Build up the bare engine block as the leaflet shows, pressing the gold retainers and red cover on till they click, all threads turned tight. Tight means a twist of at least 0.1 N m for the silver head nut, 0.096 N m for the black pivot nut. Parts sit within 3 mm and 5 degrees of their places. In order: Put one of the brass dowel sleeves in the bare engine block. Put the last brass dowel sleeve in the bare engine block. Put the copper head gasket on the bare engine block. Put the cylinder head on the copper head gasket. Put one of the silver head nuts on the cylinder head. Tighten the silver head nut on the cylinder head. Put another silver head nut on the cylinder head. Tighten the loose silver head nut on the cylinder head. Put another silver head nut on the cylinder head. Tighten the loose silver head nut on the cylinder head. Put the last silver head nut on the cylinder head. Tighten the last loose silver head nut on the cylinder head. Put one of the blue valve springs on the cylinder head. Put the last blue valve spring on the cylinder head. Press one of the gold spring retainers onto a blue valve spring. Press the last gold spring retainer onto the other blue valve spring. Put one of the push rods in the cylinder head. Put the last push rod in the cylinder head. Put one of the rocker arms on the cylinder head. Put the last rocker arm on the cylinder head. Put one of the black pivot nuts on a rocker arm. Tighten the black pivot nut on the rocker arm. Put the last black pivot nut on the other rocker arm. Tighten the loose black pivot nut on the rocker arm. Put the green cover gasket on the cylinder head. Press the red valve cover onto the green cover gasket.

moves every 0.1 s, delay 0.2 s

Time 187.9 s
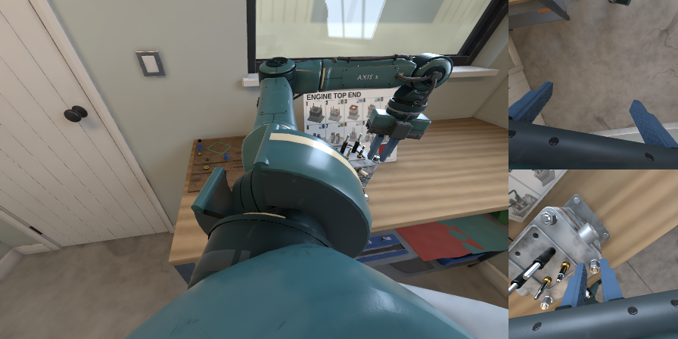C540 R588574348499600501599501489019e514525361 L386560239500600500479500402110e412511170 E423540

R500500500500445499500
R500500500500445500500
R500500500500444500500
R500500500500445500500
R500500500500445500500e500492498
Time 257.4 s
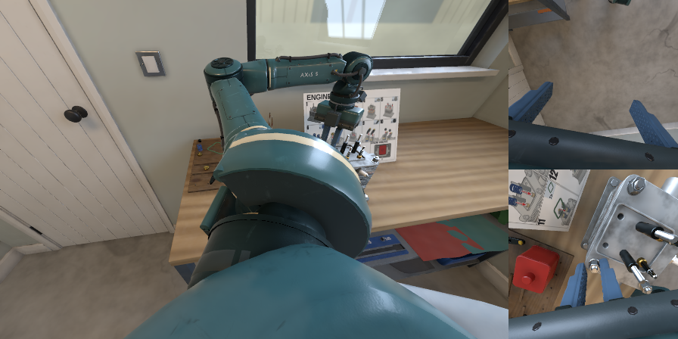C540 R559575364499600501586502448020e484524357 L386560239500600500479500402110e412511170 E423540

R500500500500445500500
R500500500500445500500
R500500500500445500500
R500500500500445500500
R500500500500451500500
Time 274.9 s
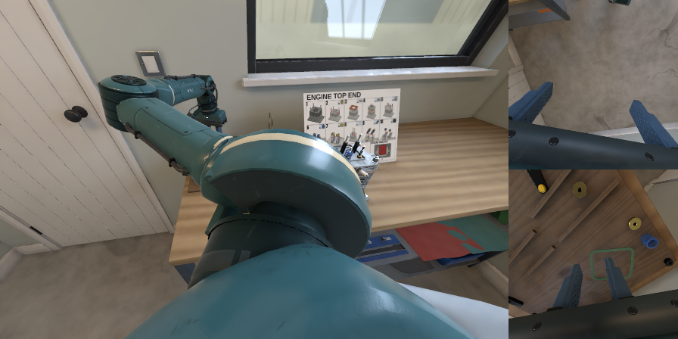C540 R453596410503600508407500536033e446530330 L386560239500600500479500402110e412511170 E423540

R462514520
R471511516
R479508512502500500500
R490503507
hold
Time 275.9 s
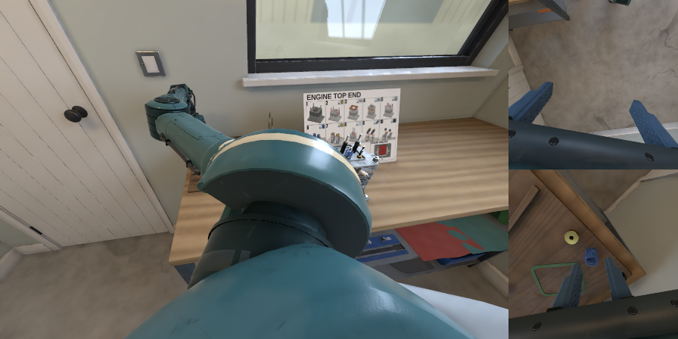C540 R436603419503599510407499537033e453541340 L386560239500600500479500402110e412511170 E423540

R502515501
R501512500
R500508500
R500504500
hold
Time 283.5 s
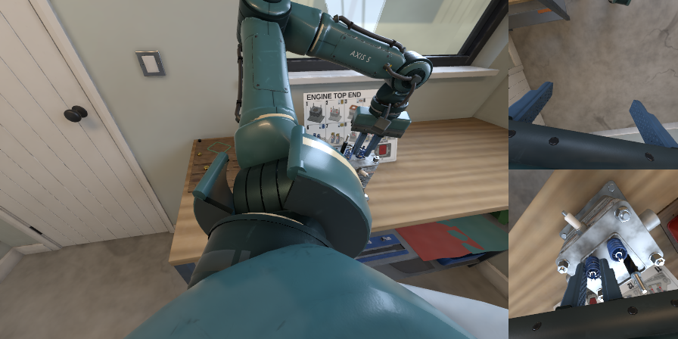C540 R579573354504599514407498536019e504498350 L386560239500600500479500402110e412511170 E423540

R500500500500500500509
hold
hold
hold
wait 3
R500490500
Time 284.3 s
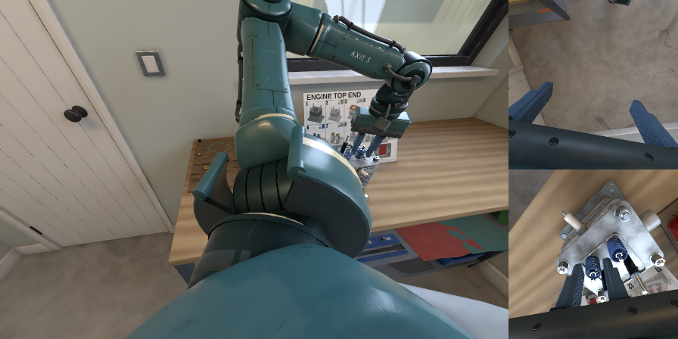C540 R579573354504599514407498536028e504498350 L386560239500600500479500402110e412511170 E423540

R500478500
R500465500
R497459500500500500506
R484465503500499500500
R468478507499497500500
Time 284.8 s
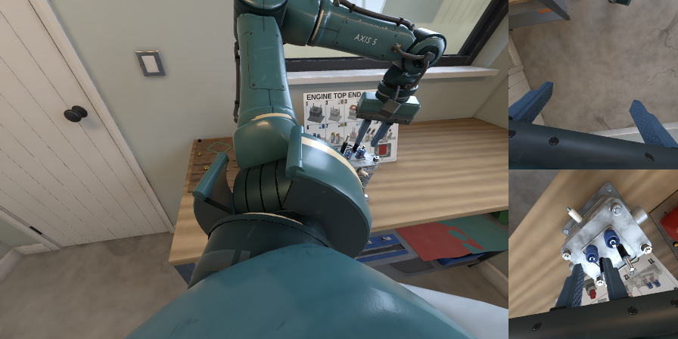C540 R578560354504599514407499536028e502495348 L386560239500600500479500402110e412511170 E423540

R456496510498496500500
R452510512498495501500
R450516512499495501500
R450518512499495501500e458505483
R451519512498495501500
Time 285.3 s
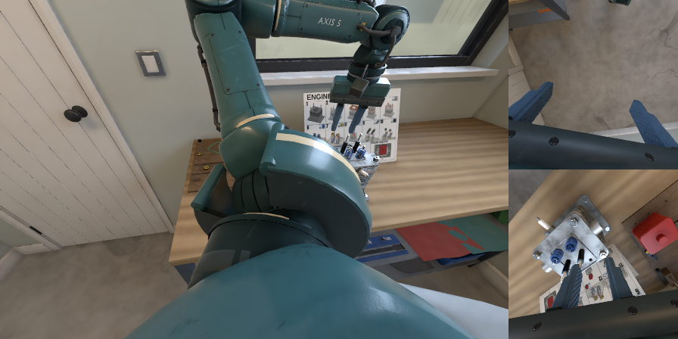C540 R556558359503599512404499529034e479497342 L386560239500600500479500402110e412511170 E423540

R451521512498495501500
R453522511499496501500
R453523511499496501500
R453523511499495501500
R452524512499495501500
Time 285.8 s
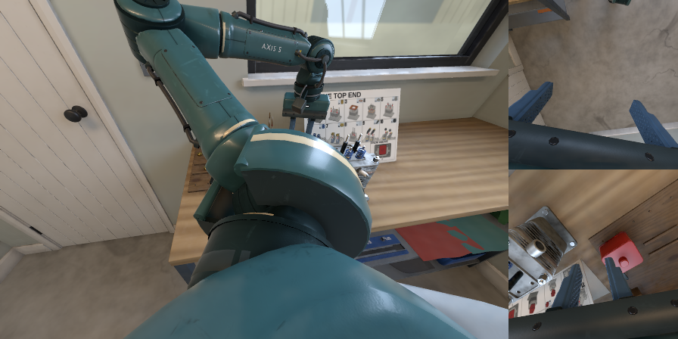C540 R529570365501600509402499521034e459503332 L386560239500600500479500402110e412511170 E423540

R452523512498496501500e477512480
R453522511498495501500e479511480
R453522511499495501500e481513481
R452522512499495500500e482515482
R452522512499496500500e485515484
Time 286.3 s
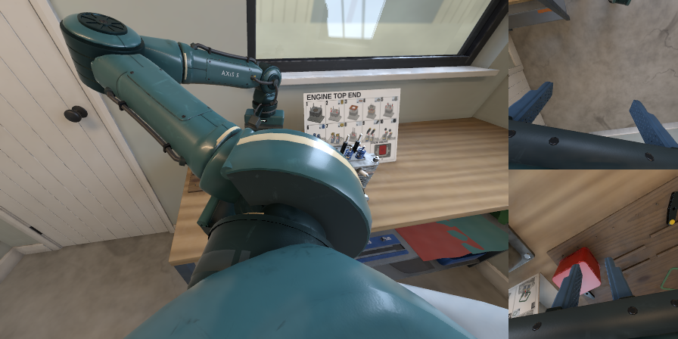C540 R500584372500600505401499511034e446511321 L386560239500600500479500402110e412511170 E423540

R452522511499496501500
R453522511499495501500
R453521511499495500500
R452522512499495500500
R453522511499496501500e494515495
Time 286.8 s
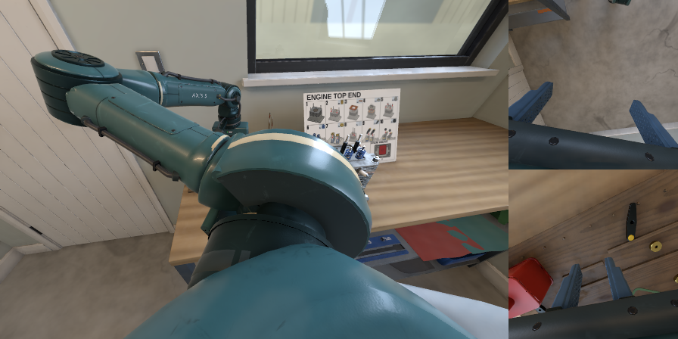C540 R476595377499600503400499503034e439520313 L386560239500600500479500402110e412511170 E423540

R456520510499496501500e497513500
R460517510499496500500e497513500
R469514508499497500500
R478510505
R489505503500499501500
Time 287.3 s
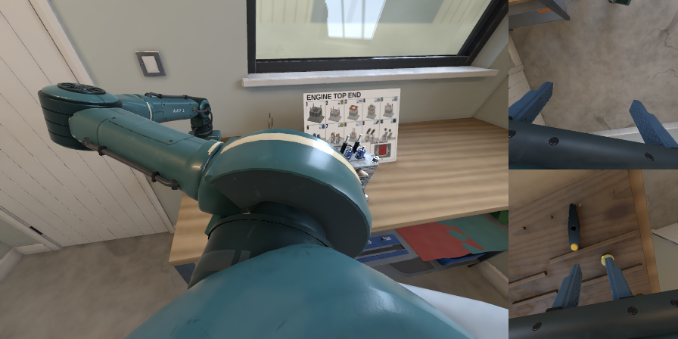C540 R454606382499600500400499496034e437529312 L386560239500600500479500402110e412511170 E423540

hold
hold
R501507501
R502513503
R502513502
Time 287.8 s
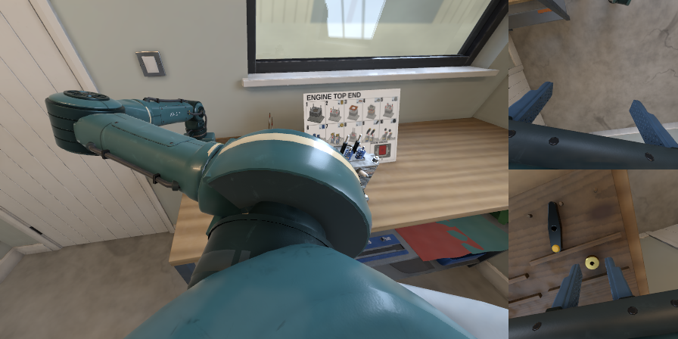C540 R451608383499600500400499495034e436530313 L386561239500600500479500402110e412511170 E423540

R500510500
R500505500
hold
hold
R500500500500500500466
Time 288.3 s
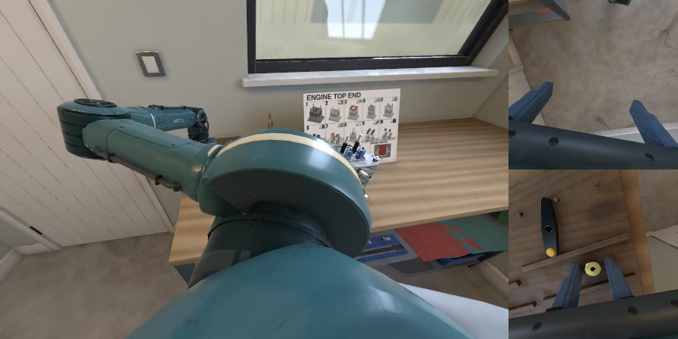C540 R452613384499600500400499495034e437533314 L386561239500600500479500402110e412511170 E423540

hold
hold
hold
hold
hold
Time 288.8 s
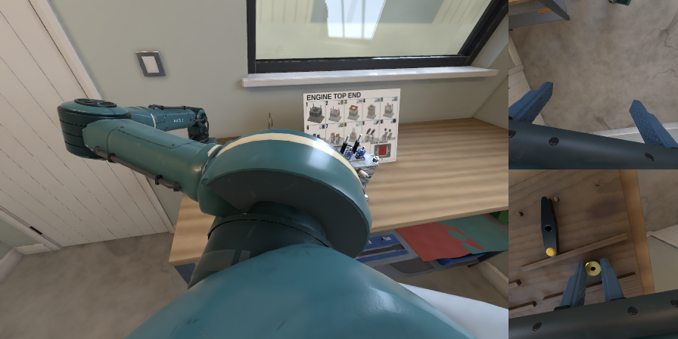C540 R452613384499600500400499495021e437533314 L386561239500600500479500402110e412511170 E423540

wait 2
R501490500
R503479499
R512472496e501482495
R523470493e503477496
R535473490500499500500e504478498
R544478488e505481501
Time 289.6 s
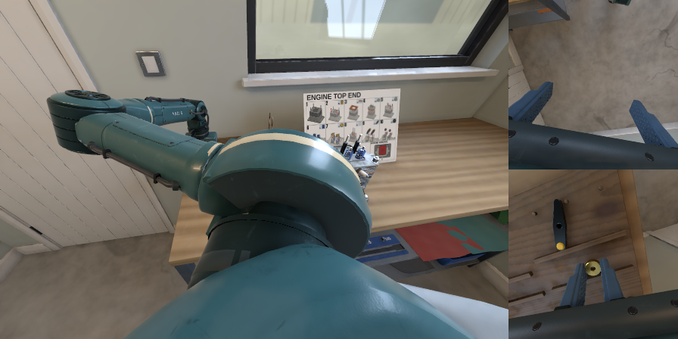C540 R455603383498600500400498495021e437526312 L386560239500600500479500402110e412511170 E423540

R547481487500499499500e507482504
R548481487500499499500
R547481487500499499500
R548481487499499500500
R548481487499498500500
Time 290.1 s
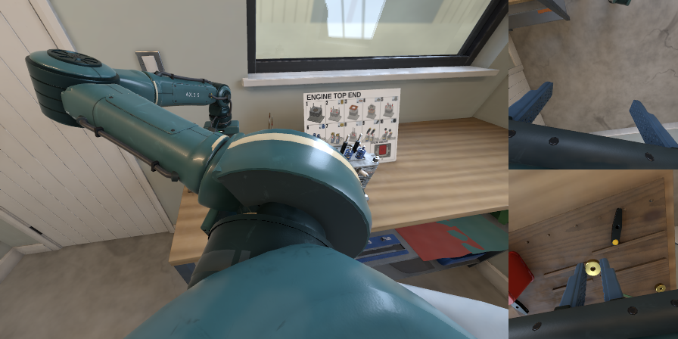C540 R479591376499600501400499493021e441515315 L386560239500600500479500402110e412511170 E423540

R547481487
R547480487500499499500
R547479487500499499500
R546478488e521482516
R545476488500499499500
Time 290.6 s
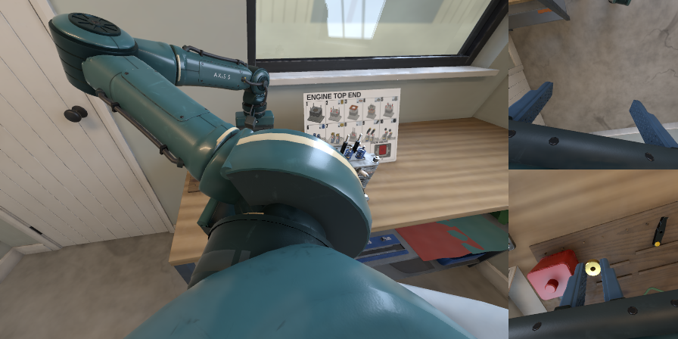C540 R505580369498600501400499490021e450507323 L386560239500600500479500402110e412511170 E423540

R544474488
R544474487500499500500
R544476487
R545478487500499499500
R547482487499499499500
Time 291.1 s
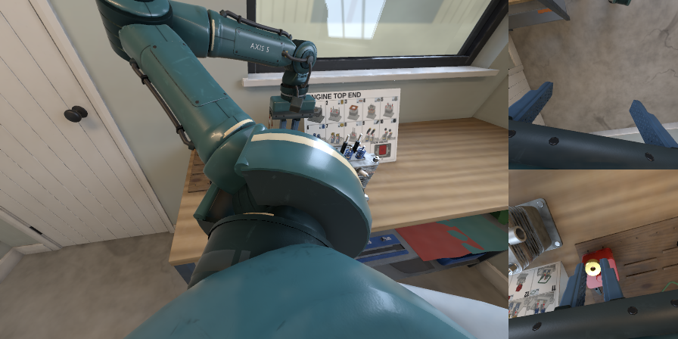C540 R533565362498600502401499488021e465497332 L386560239500600500479500402110e412511170 E423540

R549487487499499499500
R550491487500499500500
R549495487500498500500
R544499487
R536504490
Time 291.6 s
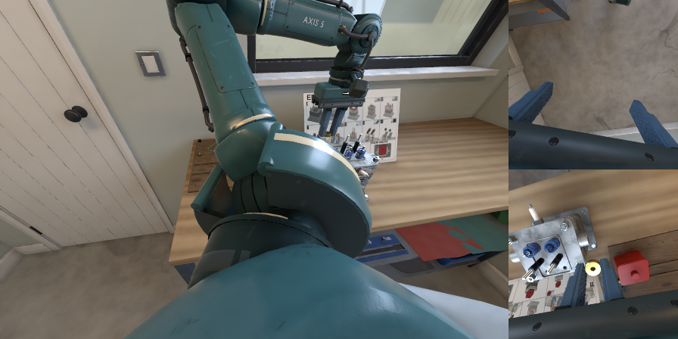C540 R556558355498600501401498486021e487492341 L386560239500600500479500402110e412511170 E423540

R520512495
R507517499e508500502
R500512500e502499500
hold
hold
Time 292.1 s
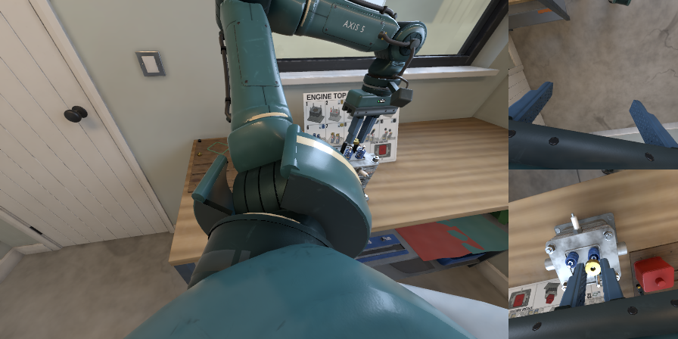C540 R569564352499600501401499485021e497492344 L386560239500600500479500402110e412511170 E423540

hold
R499501501
R499503501499500500500
R499505500
R500505500499500499500
R500505500
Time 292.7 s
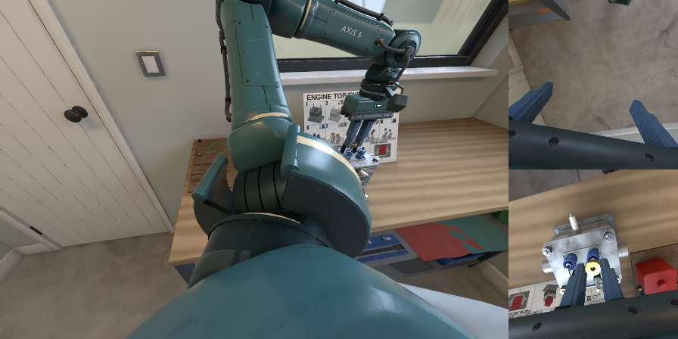C540 R569565352499600500401499485021e496493345 L386560239500600500479500402110e412511170 E423540

R500506500500500500500
R500506500
R500506500
R500505500
hold
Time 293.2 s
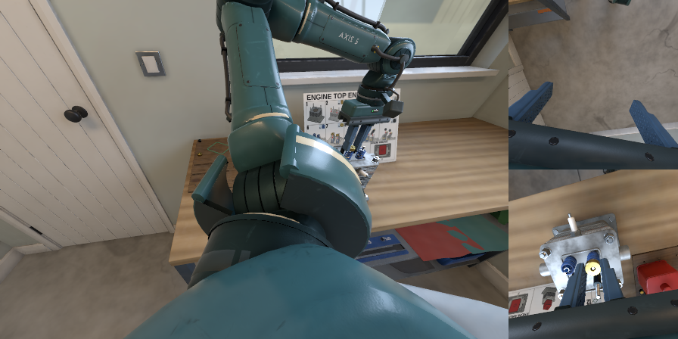C540 R569568352500600500401500485021e496494345 L386560239500600500479500402110e412511170 E423540

R500501500
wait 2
R500503500
R500504500
R500505500
R500507500
R500508500
R500509500
R500509500
hold
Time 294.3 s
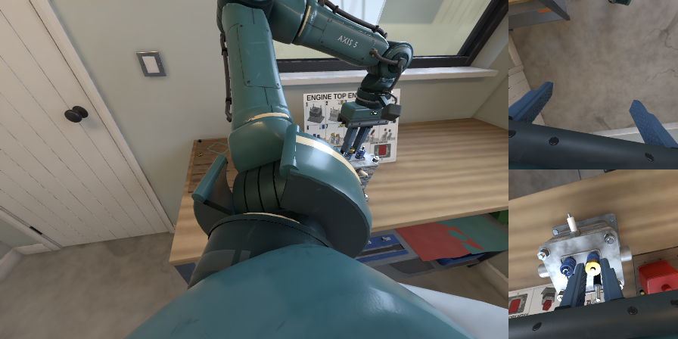C540 R569569352500600500401500485021e497494346 L386561240500600500479500402110e412511170 E423540

hold
R500506500
R500503500
R500501500
R500498500
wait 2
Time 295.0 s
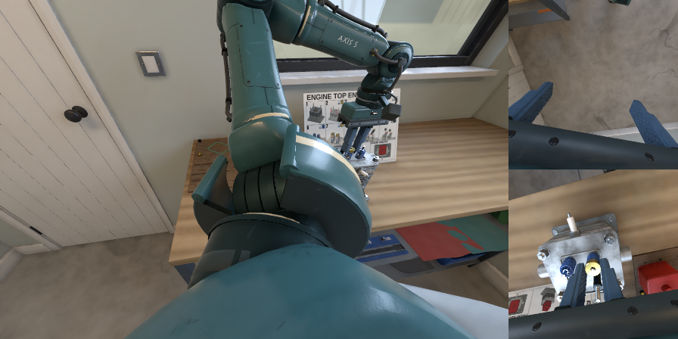C540 R569569352500600500401500485021e496494345 L386560239500600500479500402110e412511170 E423540

hold
R500500500
hold
hold
hold
R500500500500500500510
R500500500500500500508
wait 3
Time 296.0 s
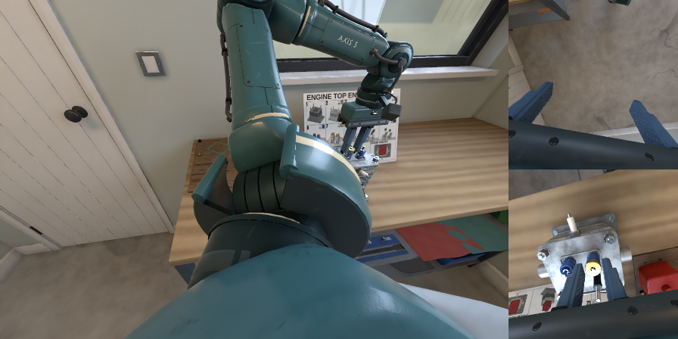C540 R569569352500600500401500485029e497494346 L386560239500600500479500402110e412511170 E423540

hold
R500489499
R498477500500500500505
R489471504
R479474509
R466489515500499500500
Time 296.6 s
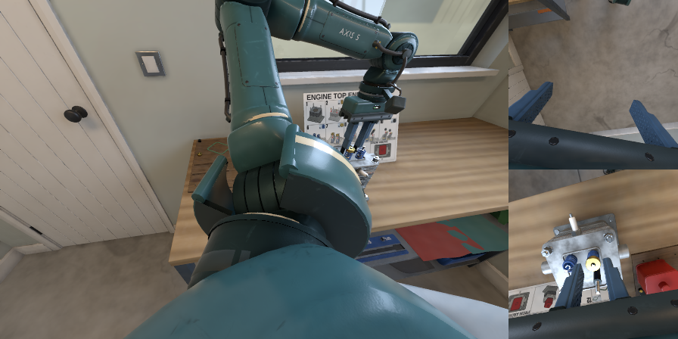C540 R567561352500600500401500485034e493492344 L386560239500600500479500402110e411511170 E423540

R457505519
R453513521500499501500
R452514521500498501500
R452515521e467508485
R453517521e470509485
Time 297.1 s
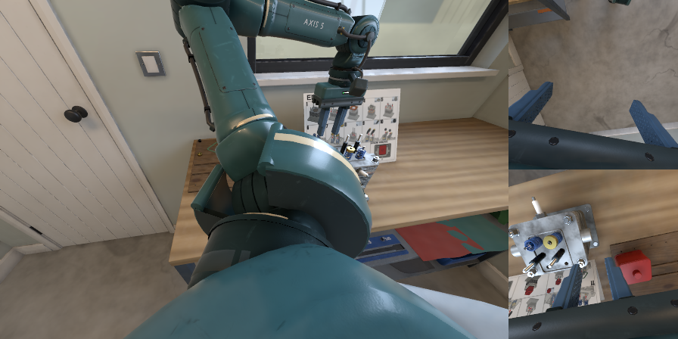C540 R547561361500600499401499483034e474496338 L386560239500600500479500402110e412511170 E423540

R454519520500499501500e472511487
R454520520e474512488
R455520520501499500500e477513488
R456521520501498500500
R455521520
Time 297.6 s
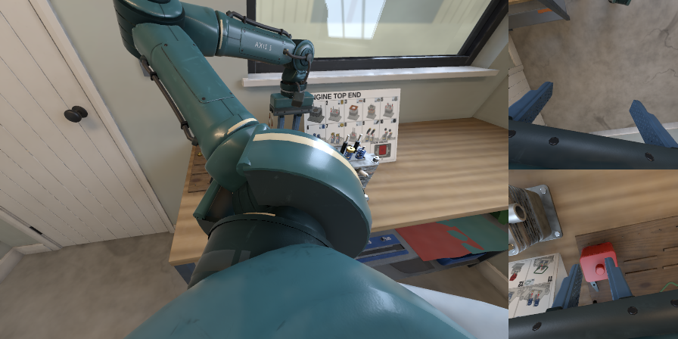C540 R521572372499600499402499482034e459502331 L386560239500600500479500402110e412511170 E423540

R454521520500499501500
R453520520
R454519520501499501500e488513493
R454518520501498501500e490513495
R454518520e491515497
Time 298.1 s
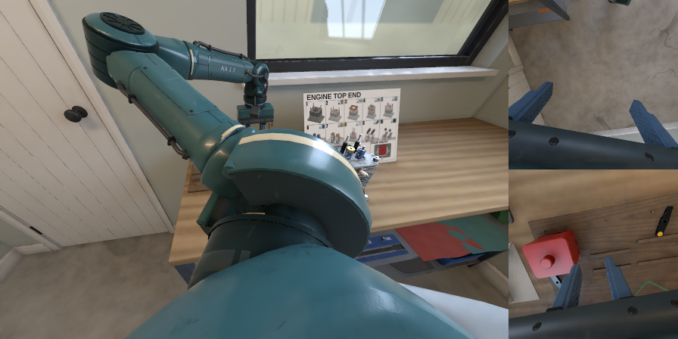C540 R494584384499600499402499479034e449511326 L386560239500600500479500402110e412511170 E423540

R454519520500499500500e492517499
R454518520e494517501
R454518520501499501500e495518502
R453519521501498501500e497519504
R454519521e500520508
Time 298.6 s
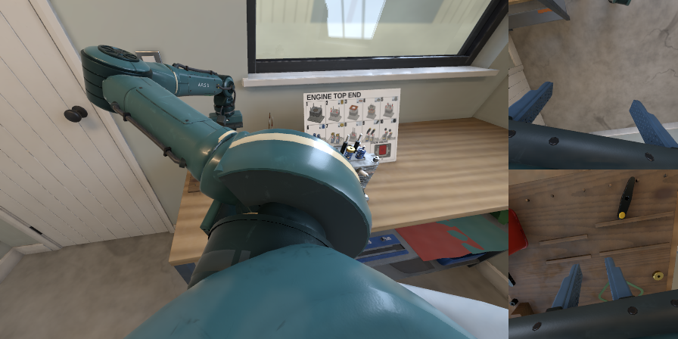C540 R468594395499600499403499477034e445521326 L386560239500600500479500402110e412511170 E423540

R455518520e502521510
R457517519500499500500e505521512
R461515517
R471512513501499501500
R480508509
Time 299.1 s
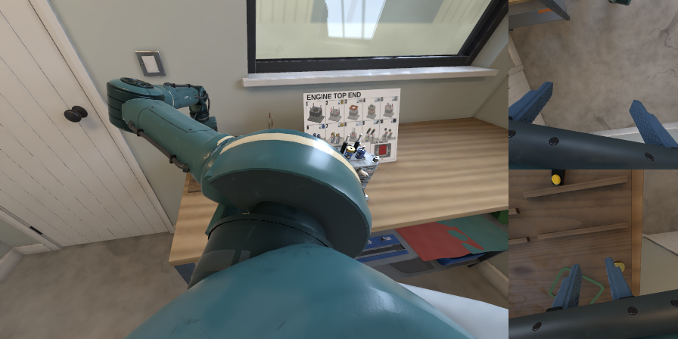C540 R446603404499600498403499475034e447533332 L386560239500600500479500402110e412511170 E423540

R489504506
hold
hold
hold
R501507501
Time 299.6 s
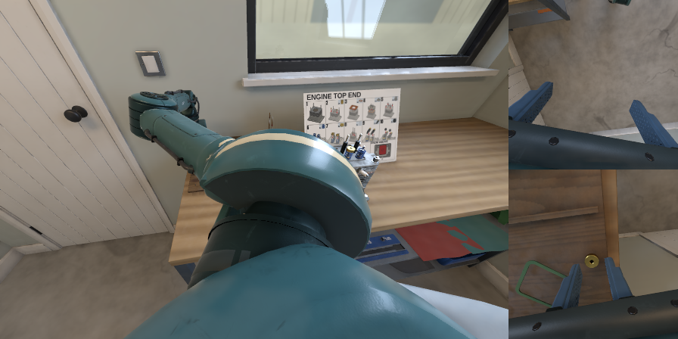C540 R438606408498600499403498475034e449536335 L386560239500600500479500402110e412511170 E423540

R502515502
R502516501
R501511500
R500505500
hold
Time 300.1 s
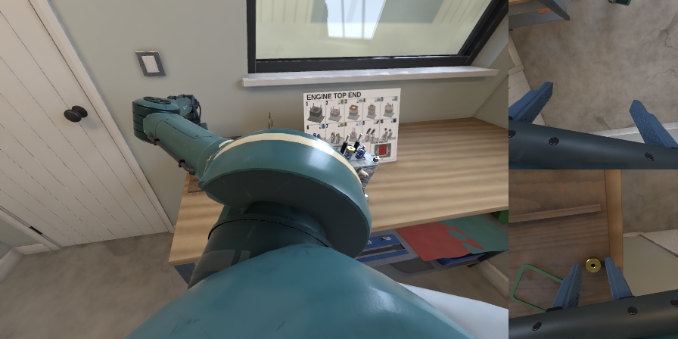C540 R439612408498600499403498475034e449540335 L386560239500600500479500402110e412511170 E423540

R501501500
R501501500500501500466
R500500500
hold
hold
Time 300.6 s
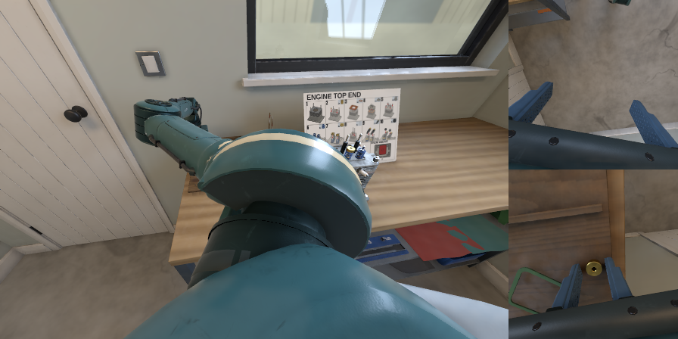C540 R439613408498600499403498476025e449540335 L386560239500600500479500402110e412511170 E423540

hold
hold
R501489500
R503478499
R513471494e495476491
R525470490e494471488
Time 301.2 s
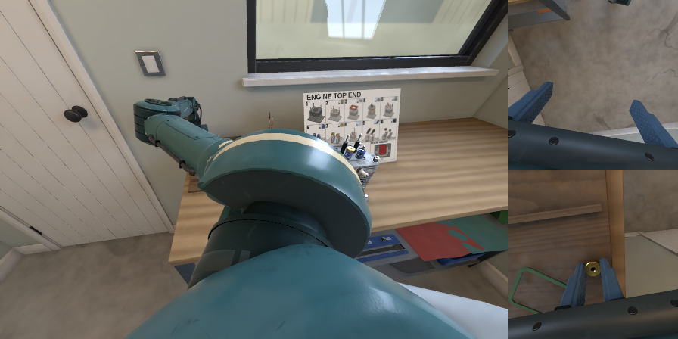C540 R439609408498600499403498476021e449537335 L386560239500600500479500402110e412511170 E423540

R537473485e493474486
R545479482499501499500e495477487
R548482481e498477489
R548482482500501499500e501479492
R548482482e503481495
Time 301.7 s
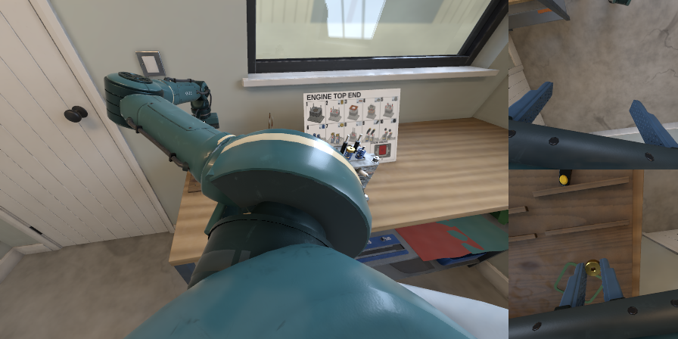C540 R457596401498600499403498476021e446523328 L386560239500600500479500402110e412511170 E423540

R549482481499501499500e505482497
R549482481499501499500e507482500
R549482481500502500500
R548482482
R548482481
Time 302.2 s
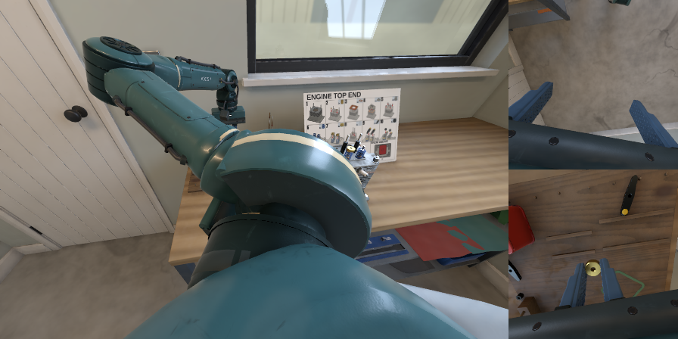C540 R483586391498600500402498478021e449512326 L386560239500600500479500402110e412511170 E423540

R547482481499501499500
R546481482e516484508
R546479482500501499500
R546477482500501500500
R545476482500501500500
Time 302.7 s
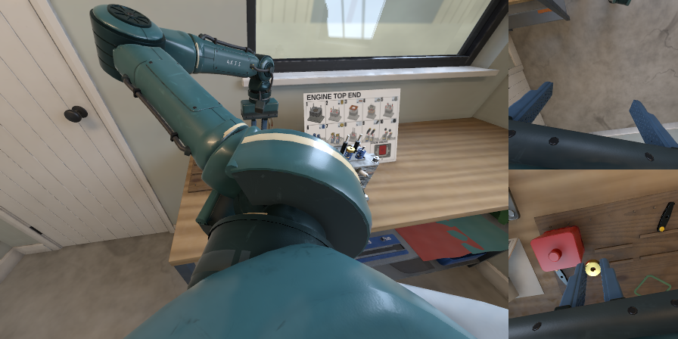C540 R509575381498600500402499480021e457504330 L386560239500600500479500402110e412511170 E423540

R545476482500501499500
R545475482
R545476482500502500500e528485509
R546481482e532486510
R548486481e534490512
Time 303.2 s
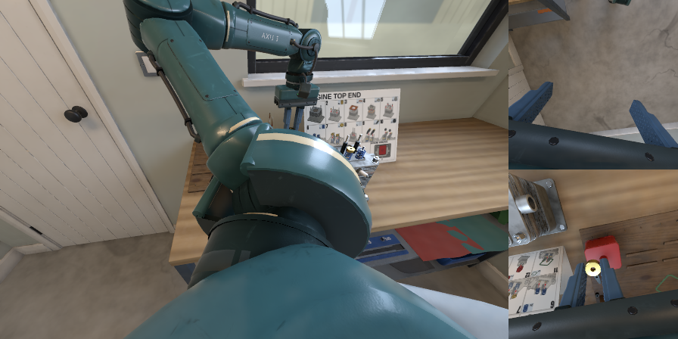C540 R534562371499600501402499481021e471496335 L386560239500600500479500402110e412512170 E423540

R550492481499501499500e536493513
R550497480
R551500480500501499500
R550502480
R544506483500502499500
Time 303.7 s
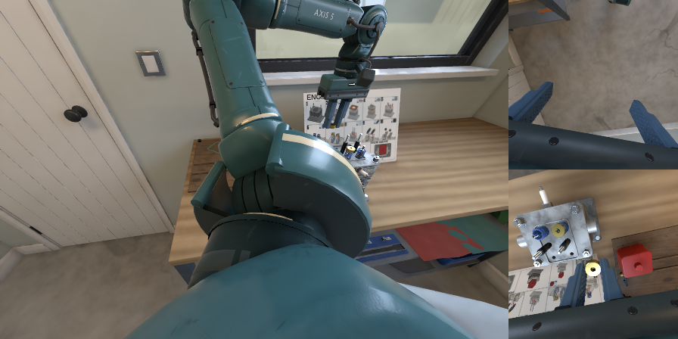C540 R561556360498600501401498483021e492491342 L386560239500600500479500402110e412511170 E423540

R536509487e530513515
R520514493e517515514
R506518498e506510508
R500512500
R500504500
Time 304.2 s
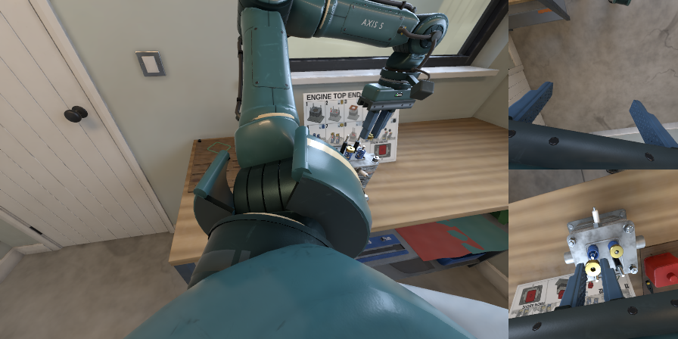C540 R579562353499600501401499485021e505496348 L386560239500600500479500402110e411511170 E423540

hold
hold
hold
R499502500501500501500
R498505500502500501500e500504503
R499506499e498507505
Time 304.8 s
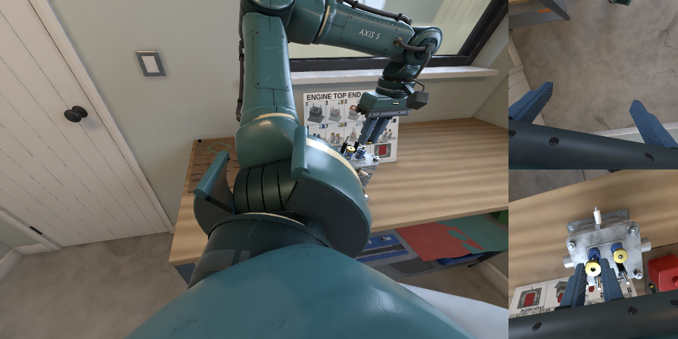C540 R579564354499600502401499485021e505496348 L386560239500600500479500402110e412511170 E423540

R499506500e499507504
R500505500e500506504
R500505500e500505503
R500507500
R500500500
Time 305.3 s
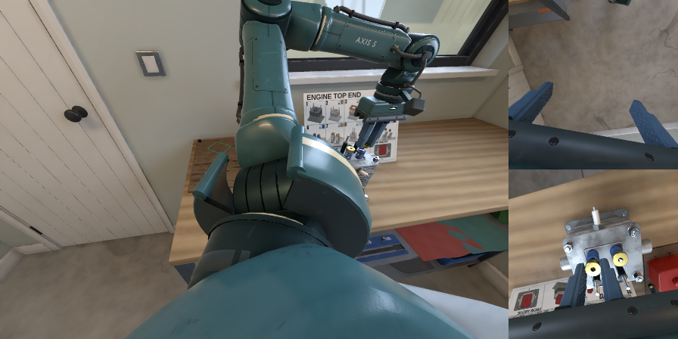C540 R579566354499600503401500485021e505499351 L386560240500600500479500402110e412511170 E423540

hold
hold
hold
hold
hold
hold
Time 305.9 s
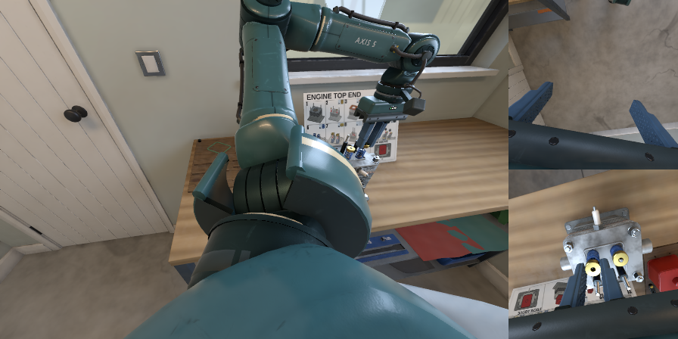C540 R579566353499600503401499485021e505499351 L386560239500600500479500402110e412511170 E423540

R500500500499500500500
R500499501498500500500
R501501501
R500504501
R500506500
R500506500
R500506500
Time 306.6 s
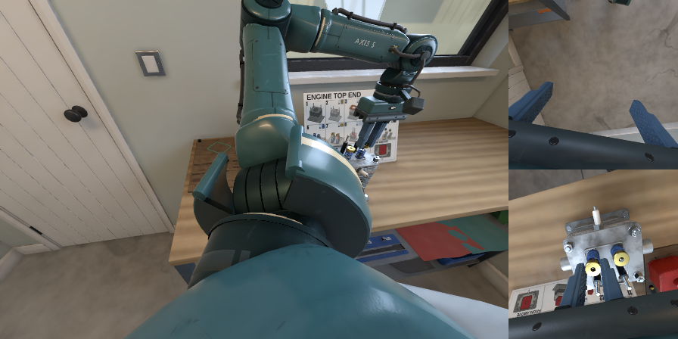C540 R579567354499600501401499485021e505500351 L386560239500600500479500402110e412511170 E423540

R500505500
hold
hold
R500504500
R500507500
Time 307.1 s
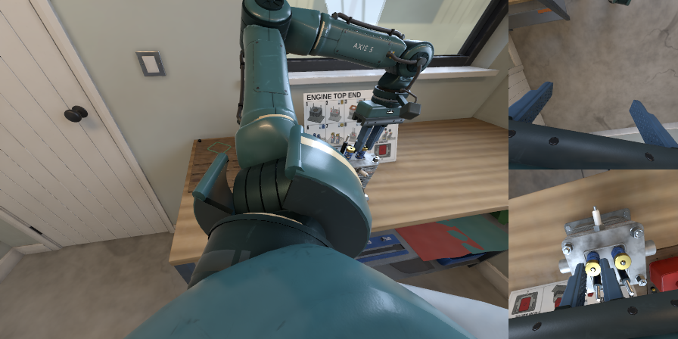C540 R579569354499600501401499485021e505501351 L386560239500600500479500402110e412511170 E423540

R500509500
R500511500
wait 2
R500507501
R500504501
R500501501
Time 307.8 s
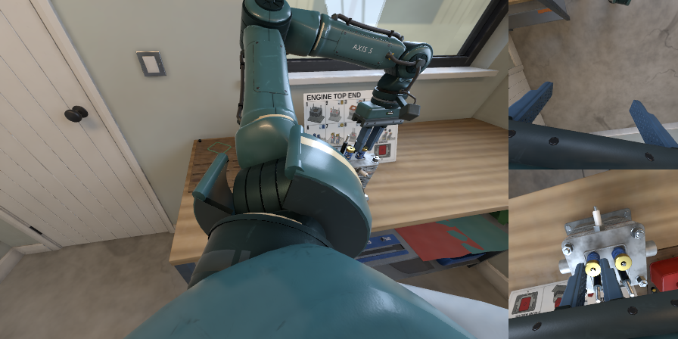C540 R579569354499600501401499485021e505501352 L386560240500600500479500402110e412511170 E423540

R500498500
hold
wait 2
R500500500
L500500500
hold
